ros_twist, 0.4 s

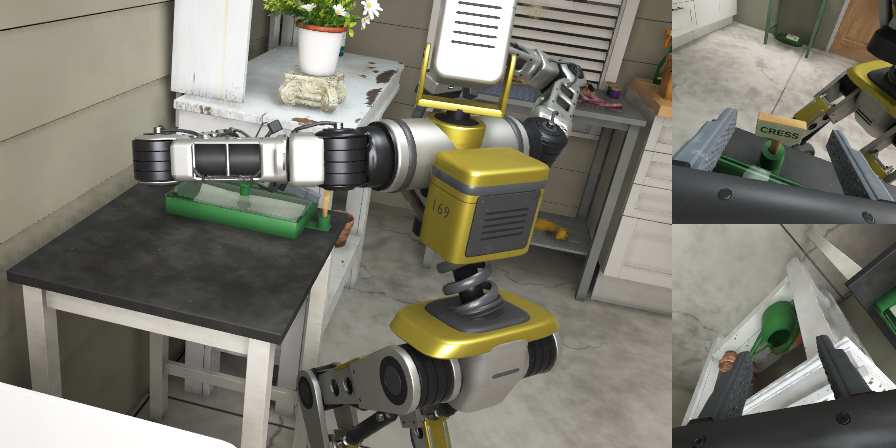R 333 -157 223, 29 8 -95, -29 96 0, 60. L 317 112 91, -47 -82 -33, -87 50 0, 85. Base. Camera -826 746 609, 78 -47 -41, -47 -87 12

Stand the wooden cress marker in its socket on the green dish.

right_twist: {linear: {x: 0.000, y: 0.000, z: 0.000}, angular: {x: 0.00, y: 0.00, z: 0.00}}
right_gripper: {position: 0.060}
left_twist: {linear: {x: 0.023, y: 0.035, z: 0.152}, angular: {x: 0.40, y: -0.24, z: 0.00}}
left_gripper: {position: 0.093}
cmd_vel: {linear: {x: 0.000, y: 0.000}, angular: {z: 0.000}}
